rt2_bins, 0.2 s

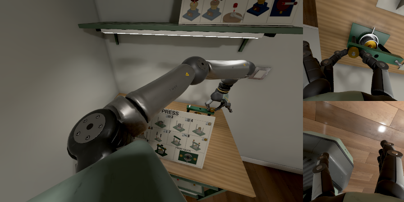R 67 -351 375, 9 -12 -99, -43 -90 7, 126, tips 0 -75 145, 23 74 147, 0 74 147, -23 74 147. L 707 258 1011, 0 0 -100, -79 61 0, 27, tips 0 23 145, 23 -102 129, 0 -21 147, -23 -100 132. Base. Head 58 41. Camera 99 71 1498, 41 64 -65, 84 -54 0

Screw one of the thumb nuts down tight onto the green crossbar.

0 128 128 128 128 128 128 0 128 128 128 128 128 128 128 128 128 128 128 128 128 128 128 129 128 118 233 128 125 127 128 128 128 128 134 126 128 128 128 128 128 128 128 128
